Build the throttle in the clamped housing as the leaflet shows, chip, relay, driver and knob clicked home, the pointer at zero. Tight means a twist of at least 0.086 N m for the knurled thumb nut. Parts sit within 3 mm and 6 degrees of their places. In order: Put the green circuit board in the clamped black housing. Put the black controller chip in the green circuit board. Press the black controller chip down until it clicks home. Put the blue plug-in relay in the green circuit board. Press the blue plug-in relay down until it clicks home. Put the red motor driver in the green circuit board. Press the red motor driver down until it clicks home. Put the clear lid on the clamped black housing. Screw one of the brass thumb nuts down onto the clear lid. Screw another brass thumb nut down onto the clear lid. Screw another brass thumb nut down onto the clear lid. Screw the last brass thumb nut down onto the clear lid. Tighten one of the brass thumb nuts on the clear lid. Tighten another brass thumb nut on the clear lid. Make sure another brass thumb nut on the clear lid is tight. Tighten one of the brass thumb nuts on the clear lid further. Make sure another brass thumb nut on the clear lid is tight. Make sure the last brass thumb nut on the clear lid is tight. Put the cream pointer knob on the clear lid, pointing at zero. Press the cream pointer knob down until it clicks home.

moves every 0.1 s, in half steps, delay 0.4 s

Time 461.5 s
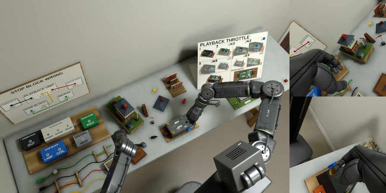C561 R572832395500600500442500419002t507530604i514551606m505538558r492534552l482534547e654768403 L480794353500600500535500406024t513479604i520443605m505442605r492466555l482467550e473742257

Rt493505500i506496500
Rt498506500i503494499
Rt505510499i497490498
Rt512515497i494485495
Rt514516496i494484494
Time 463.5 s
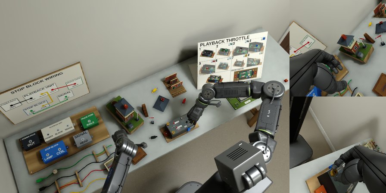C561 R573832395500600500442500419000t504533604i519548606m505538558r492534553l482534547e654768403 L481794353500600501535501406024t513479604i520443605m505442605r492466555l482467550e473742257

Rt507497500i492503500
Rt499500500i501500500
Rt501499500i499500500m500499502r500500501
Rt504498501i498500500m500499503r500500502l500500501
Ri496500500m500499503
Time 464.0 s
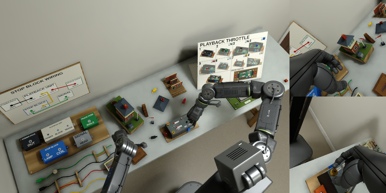C561 R573832395500600500442500419008t507526604i518555605m505538558r492534553l482534547e654768403 L481794353500600500535500406024t513479604i520443605m505442605r492466555l482467550e473742257

R501494498t503496500i497503500l500500501
R501482498r500500501l500500501
R501468498m500500501l500500501
R501462498
R494466498500498500500
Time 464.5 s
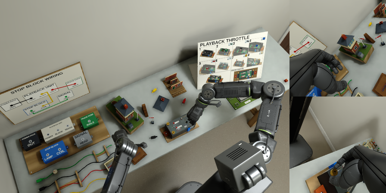C561 R573832395500600500442500419010t512524605i514555605m505537561r492534555l482534548e654768403 L481794353500600501535501406024t513479604i520443605m505442605r492466555l482467550e473742257

R478478495500496500500l500499501
R462488494500492500500
R452496493500490500500
R447498493500488500500
R447500493500488500500
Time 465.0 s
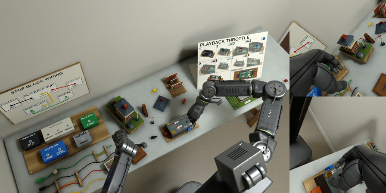C561 R572826395500600500442500418014t512521604i513558605m505537563r492534556l482534549e655767402 L481794353500600501535501406024t513479604i520443605m505442605r492466555l482467550e473742257

R447498493502488501500
R448500491502490501500
R448498491499490502500e436490510
R448498491499490502500e436492509
R449498494499490502500
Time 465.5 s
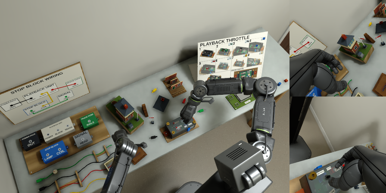C561 R562825394500600500449500414014t512521604i513558605m505537563r492534556l482533550e644765406 L481794353500600500535500406024t513479604i520443605m505442605r492466555l482467550e473742257

R449498494502490501500
R449498494502488501500
R447498493500488500500
R447500493500490500500
R449500494500490500500
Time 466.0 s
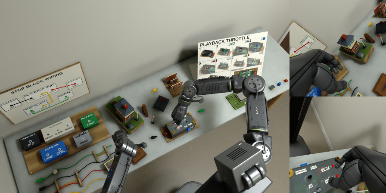C561 R550825393500600500455500411014t512521604i513558605m505537563r492534556l482533550e631764409 L481794353500600501535501406024t513479604i520443605m505442605r492466555l482467550e473742257

R458508495501492503500
R474524496
R489534496e477512499
R499536497500498500500e485514499
R503526499
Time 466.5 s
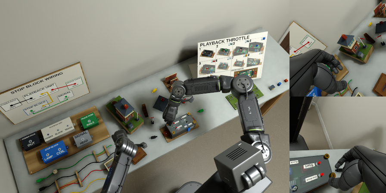C561 R540825392500600500462500407014t512521604i513558605m505537563r492534556l482533550e618765409 L481794353500600501535501406024t513479604i520443605m505442605r492466555l482467550e473742257

R503514499
hold
hold
hold
R503500499
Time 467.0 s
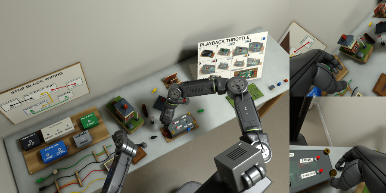C561 R537831392500600500465500406014t512521604i513558605m505537563r492534556l482533550e613768409 L481794353500600501535501406024t513479604i520443605m505442605r492466555l482467550e473742257

R504500499
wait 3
Rt500502501i499497500
Rt500504500i500495500
Rt500505500i500495500
Rt500505500i500494500
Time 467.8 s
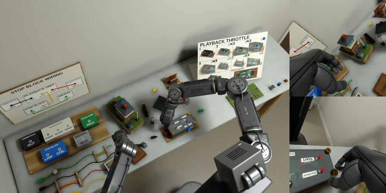C561 R537832392500600500465500406014t512521604i513558605m505537563r492534556l482533550e613768409 L481794353500600501535501406024t513479604i520443605m505442605r492466555l482467550e473742257

Rt500504500i500494500
Rt500504500i500499500
Rt500503499i501494498
R502500501t501510497i502488496m500500498r500500498l500500499
Rt501516494i503481493m500500497l501500498
Rt502517493i504481492r500500497
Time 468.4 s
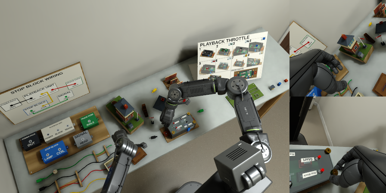C561 R537832392500600500465500406006t512526605i513552606m505537563r492534556l482533550e613768409 L481794353500600501535501406024t513479604i520443605m505442605r492466555l482467550e473742257

Rm500500497l501500498
Rt501516494r500500498l501500498
Rt501510497i497488496m500500497r500500498l500500498
Rt502505499i494493498r500500498l500500498
Rt504507498i496491497m500500497r500500498l500500498
Rt504510497i499488496r500500498
Rt504512496i501487495m500500498r500500498l500501498
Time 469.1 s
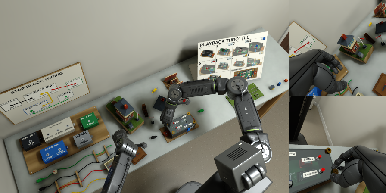C561 R537832392500600500465500406000t512530603i520548605m505537558r492534552l483533547e613768409 L481794353500600501535501406024t513479604i520443605m505442605r492466555l482467550e473742257

Rt503513495i502485494m500500498
Rt502515494i502484493r499501499
Ri502483493m500501498l500501499
Rr500501499
Rr500501499
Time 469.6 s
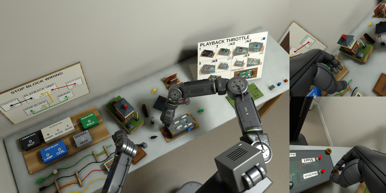C561 R537832392500600500465500406002t514529604i514550606m505537555r492533549l482533544e613768409 L481794353500600501535501406024t513479604i520443605m505442605r492466555l482467550e473742257

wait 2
Rt501509497i502490497m500500501r500500501l500500501
Rt501496500i500504500m500500502r500499502
Rt499495500i500505500r500499502l500499502
Rt495496500i503503500m500500502r500499502
Rt491500500i508499500m500500502r500500502l501500502
Rt490503500i509496500
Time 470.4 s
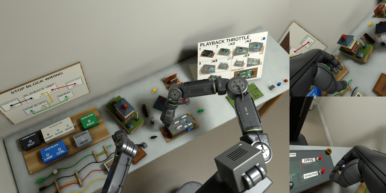C561 R537832392500600500465500406002t515529604i513550605m505538552r492535548l482535543e613768409 L481794353500600501535501406024t513479604i520443605m505442605r492466555l482467550e473742257

Rt493505500i506495500m500500502
Rt501509499i500491498r500500501
Rt509515497i495485495l500499501
Rt512518495i494482493r500500501
Rt514513496i495486495
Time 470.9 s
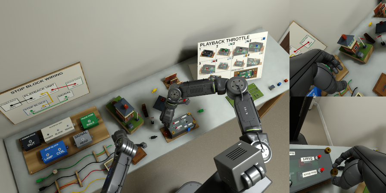C561 R537832392500600500465500406007t509526604i519554606m505538555r492534551l482534545e613768409 L481794353500600500535500406024t513479604i520443605m505442605r492466555l482467550e473742257

Ri496487494
Rt512514495
Rt510516494i497486493r500500501
Rt510517493i498485493m500500501
Rt509518492i498484493
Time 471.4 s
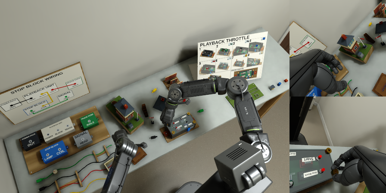C561 R537832392500600500465500406000t507531604i520547605m505538557r492534552l482533547e614768409 L481794353500600501535501406024t513479604i520443605m505442605r492466555l482467550e473742257

Ri498483493
Rt508519492i498482492
Ri501482492
Rt497513494i501485493
Rt493494501i498498498
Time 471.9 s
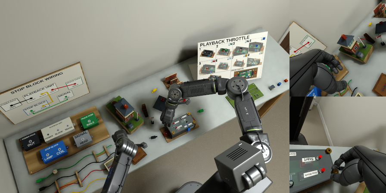C561 R537832392500600500465500406001t512530604i518549605m505538558r492534553l482533547e613768409 L481794353500600501535501406024t513479604i520443605m505442605r492466555l482467550e473742257

Rt491484504i499508501
Rt492483504i500508501
Ri499506501
Rt494487504i498503500
Ri497501500
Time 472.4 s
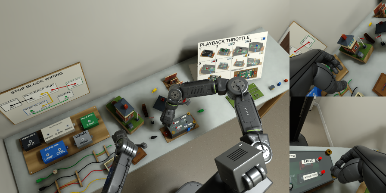C561 R538832391500600500465500406000t521541599i516546604m505538558r492534553l482533547e613768409 L481794352500600501535501406024t513479604i520443605m505442605r492466555l482467550e473742257

Rt500499500i499500500
Rt497496502m500500501
Rt494489504i499500500m500500502r500500502l500500501
Rt492488505i499500500m500498504
R503500499t489485505l500500501
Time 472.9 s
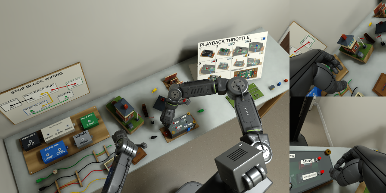C561 R537831391500600500465500406000t521536600i514554605m505538558r492534553l482533547e613768409 L481794352500600501535501406024t513479604i520443605m505442605r492466555l482467550e473742257

R502500501t488483505m500499502r500500501l500500501
Rt488480505l500500501
Rt486479505l500500501
Rt492490501l500500501
Rt501504500
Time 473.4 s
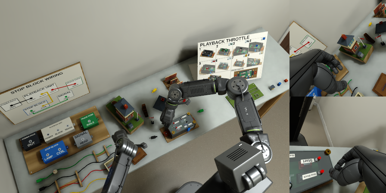C561 R537831391500600500465500406000t521536600i513555605m505536562r492534555l482533548e613768409 L481794352500600501535501406024t513479604i520443605m505442605r492466555l482467550e473742257

Rt505508499
Rt505508499
Rt503500499i500503500
R500500500
Ri500503500
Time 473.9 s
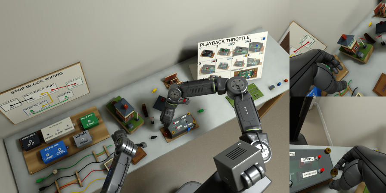C561 R537832392500600500465500406016t508517606i513555605m505536562r492534555l482533549e614768409 L481794353500600500535500406024t513479604i520443605m505442605r492466555l482467550e473742257

Rt500499500
hold
hold
hold
hold
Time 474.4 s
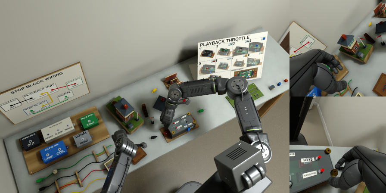C561 R537832392500600500465500406013t513521605i513557605m505536562r492534555l482533549e614768409 L481794353500600501535500406024t513479604i520443605m505442605r492466555l482467550e473742257

R500502500
R499504502
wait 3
Rt500503500i500497500
Rt500506500i500495500
Ri500495500
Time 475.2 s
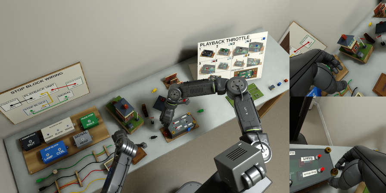C561 R537832392500600500465500406014t513520605i513558605m505536562r492534555l482533549e613768409 L481794353500600501535501406024t513479604i520443605m505442605r492466555l482467550e473742257

Rt500505500i500494500
Rt500504500i500499500
Rt500504500
Rt500501500i501498499
Rt500505498i501491498
Rt500507497i501488497m500500498r500500498l501500498
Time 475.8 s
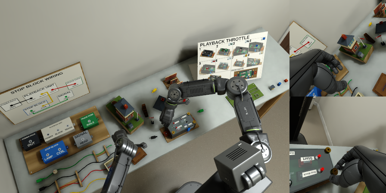C561 R537832392500600500465500406006t513526605i513554606m505536562r492534555l482533549e613768409 L481794353500600501535501406024t513479604i520443605m505442605r492466555l482467550e473742257

Rt500507497i501489497m500500497
Rt501507498r500500497
Rm500500497l500500498
Rr500500498
Rm500500497r500500498l500500498
hold
Rm500500497r500500498l500501498
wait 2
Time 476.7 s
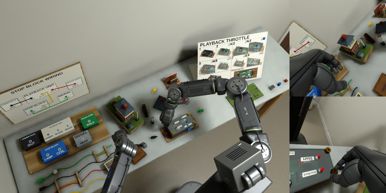C561 R537832392500600500465500406003t513529604i513552606m506537558r492534552l482533546e613768409 L481794353500600501535501406024t513479604i520443605m505442605r492466555l482467550e473742257

Rm500501499r500501499l500501499
hold
hold
Rr499501499
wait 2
Rt501510497m500500501r500499501l500500501
Rt500496500i500504500m500500502r501499502
Rt499495500i501505500m500500502r501499503l500499502
Rt495496500i505503500m500500502
Rt491500500i509499500m500500502r500500502l501500502
Rt489504500i510496500m500500502
Rt493506500i506494500r500500501
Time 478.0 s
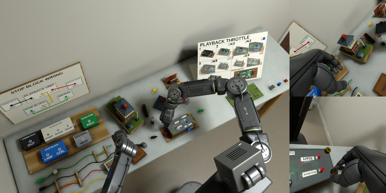C561 R537832392500600500465500406003t513529604i513552606m506538554r491534549l482535544e613768409 L481794353500600501535501406024t513479604i520443605m505442605r492466555l482467550e473742257

Rt502510499i500491498m500500501r500500501
Rt510515498i495486496m500500501
Rt513517496i493483494l500499501
Rt514510498i494487496r500500501
Rt514510497m500500501
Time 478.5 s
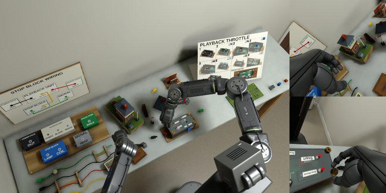C561 R537832392500600500465500406004t501528604i524552606m506537558r492534552l482535546e613768409 L481794353500600501535501406024t513479604i520443605m505442605r492466555l482467550e473742257

Rt514511496i497487494
Rt513513495
Ri497486493
Rt513515494i497485493
Ri497484493
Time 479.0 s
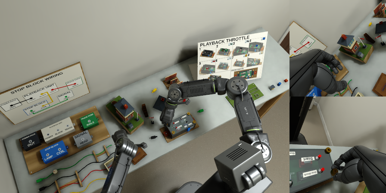C561 R537832392500600500465500406000t505533604i520549606m506537559r492534553l482534547e613768409 L481794353500600501535501406024t513479604i520443605m505442605r492466555l482467550e473742257

Rt514516493
Rt513516493
Rt505496501i498503500
Rt505493501i499506500
Ri500506500
Rt500497500i503502500
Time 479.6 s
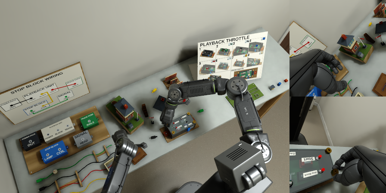C561 R537832392500600500465500406000t505532603i517549605m506537559r492534553l482534547e613768409 L481794353500600501535501406024t513479604i520443605m505442605r492466555l482467550e473742257

Rt495500500i506500500
Rt492503500i507497500
Rt493505500i506496500
Rt499507499i501493499
Rt507512498i496488497
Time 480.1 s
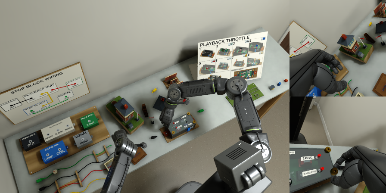C561 R537832392500600500465500406008t508525604i518555606m506537559r492534553l482534547e613768409 L481794353500600500535500406024t513479604i520443605m505442605r492466555l482467550e473742257

Rt513516496i493483494
Rt515510498i495487495
Ri496488496
Rt513511497
Ri496487495
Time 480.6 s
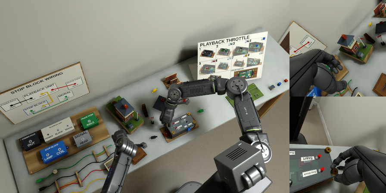C561 R537832392500600500465500406000t504533604i522548605m506537559r492534553l482534547e613768409 L481794353500600501535501406024t513479604i520443605m505442605r492466555l482467550e473742257

Rt512512496i496486494
Rt512513496
Rt513513495
Rt513514495
Ri497485493
Rt509516494i497483492
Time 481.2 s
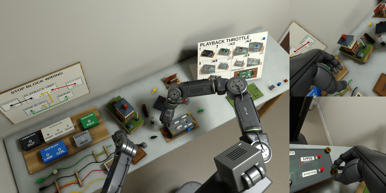C561 R537832392500600500465500406000t506532604i520549606m506537559r492534553l482534547e613768409 L481794353500600501535501406024t513479604i520443605m505442605r492466555l482467550e473742257

Rt506509497i498490496
Rt503498500i503501499
Rt501493501i505504500
Rt501493501i502504500
Rt503495500i498503500
Rt505497500i495502500
Rt506498500i495502500
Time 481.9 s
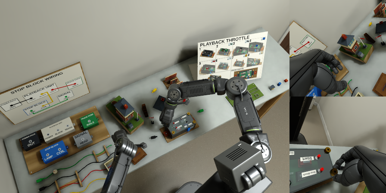C561 R536832392500600500465500406001t506531604i518552606m506537559r492534553l482534547e613768409 L480794353500600501535500406024t513479604i520443605m505442605r492466555l482467550e473742257

Rt499500500i501500500
Rt501499500i499500500m500499502r500500501l500500501
Rt502499500m500499503r499500502l500499502
Rt503497500i497501500l500499502
Rt502497500i498503500
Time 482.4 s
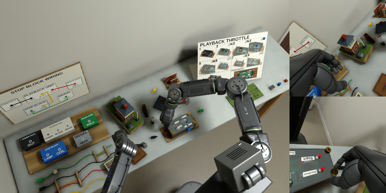C561 R537832392500600500465500406010t511524604i514556606m506537559r492534553l482534547e613768409 L481794353500600501535501406024t513479604i520443605m505442605r492466555l482467550e473742257

Rl500500501
hold
Rt500499500
hold
hold
Ri500499500
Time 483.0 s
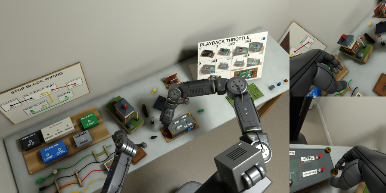C561 R537832392500600500465500406013t513521604i513558606m506536562r491534555l482533550e613768409 L481794353500600501535501406024t513479604i520443605m505442605r492466555l482467550e473742257

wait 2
R503486499
R503472499
R501462498
R504462499
R516472508499504502500
R533484515499508502500
R545494523500512500500e546492502
R551496525500514500500
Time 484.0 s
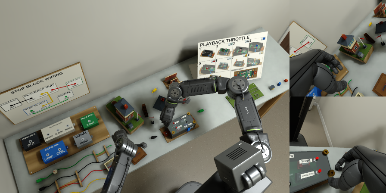C561 R537829392500600500465500406014t513520604i513558606m506536562r491534555l482533550e614767409 L481794353500600501535501406024t513479604i520443605m505442605r492466555l482467550e473742257

R551498525500514500500
R551498523500512500500
R551498523500512500500
R551498525500512500500
R551498525500512500500
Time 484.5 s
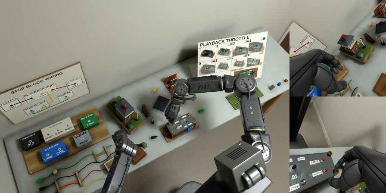C561 R544825396499600500458500409014t513520604i513558606m506536562r491534555l482533550e621765409 L481794353500600501535501406024t513479604i520443605m505442605r492466555l482467550e473742257

R551498525500512500500
R551498523500512500500e549498491
R549498523501512498500
R549498523501514498500
R548502522500512500500
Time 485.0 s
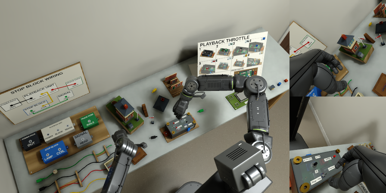C561 R554825402499600500450500413014t513520604i513558606m506536562r491534555l482533550e634766408 L481794353500600501535501406024t513479604i520443605m505442605r492466555l482467550e473742257

R535516516500508500500
R518532508
R506538502
R501532498
R501520498
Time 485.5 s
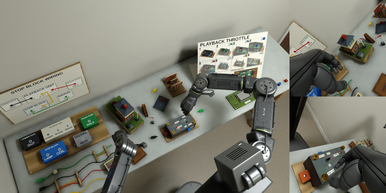C561 R565825407499600500442500418014t513520604i513558606m506536562r491534555l482533550e644766406 L481794353500600501535501406024t513479604i520443605m505442605r492466555l482467550e473742257

hold
hold
hold
hold
Rt500504500i500494500
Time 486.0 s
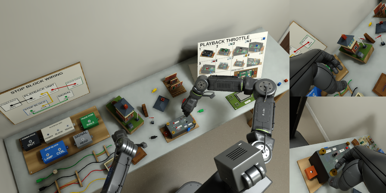C561 R566832408499600500442500419014t513520604i513558606m506536562r491534555l482533550e645769406 L481794353500600500535500406024t513479604i520443605m505442605r492466555l482467550e473742257

hold
Rt500504500i501494499
Rt500503500i501494500
Rt500503500i500499500
Rt500503500
Rt500504500
Rt500504500
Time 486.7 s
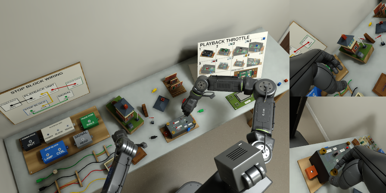C561 R566832407499600500442500419008t513524604i513553606m506536562r491534555l482533550e645769406 L481794353500600501535500406024t513479604i520443605m505442605r492466555l482467550e473742257

Rt500503499i501493498
Rt500509497i502486496m500500498r500500498l500500498
Rt501515494i503480492m500500497l501500498
Rt501516494r500500497
Rt501516494i503481493m500500497l501500498
Rr500500498
Rm500500497r500500498l500500498
Rr500500498l500500498
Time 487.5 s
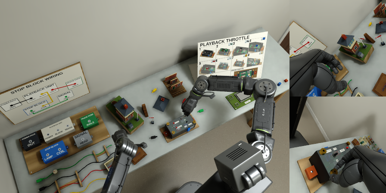C561 R566832407499600500442500419003t513528604i513551606m506537561r491534554l482533549e645769406 L481794353500600501535501406024t513479604i520443605m505442605r492466555l482467550e473742257

hold
Rm500500497r500500498l500501498
hold
hold
Rm500501498r500501498l500501499
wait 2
